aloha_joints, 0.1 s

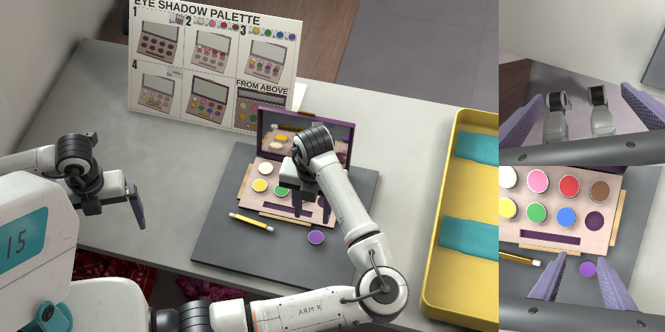R joints -20 89 31 105 -88 101 -139, 360 -493 71, 1 0 -100, -43 -90 -1, 50. L joints 104 2 -81 90 -76 99 -89, 366 -66 137, 0 0 -100, 0 -100 0, 128. Torso joints 265. Base. Camera -409 -333 1404, 57 -3 -82, -14 -99 -7
[1.809, 0.027, -1.419, 1.572, -1.328, 1.723, -1.559, 1.00, -0.347, 1.557, 0.550, 1.839, -1.531, 1.757, -2.431, 0.39, 0.265, 0.000, 0.000, 0.000]

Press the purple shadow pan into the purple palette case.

[1.810, 0.027, -1.418, 1.572, -1.328, 1.725, -1.559, 1.00, -0.368, 1.404, 0.654, 1.922, -1.625, 1.887, -2.435, 0.40, 0.264, 0.000, 0.000, 0.001]
